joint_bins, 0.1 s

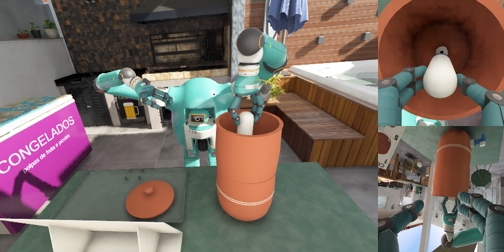R joints 106 104 -61 132 120 -35 -97, 412 -132 397, 52 74 -42, -85 51 -16, 55, tips 0 -37 145, 12 35 147, -12 35 147. L joints 136 51 -95 61 123 -104 155, 532 166 373, 0 -1 -100, 45 -89 1, 42, tips 0 30 145, 12 -30 146, -12 -29 146. Torso joints 464. Base. Camera 1105 41 639, -89 -10 -44, -7 99 -8

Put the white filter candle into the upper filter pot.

128 128 128 128 128 128 128 112 128 128 128 128 128 128 128 128 128 127 129 128 130 128 129 129 56 128 128 128 128 128 128 128 128 128 128 128 128 128
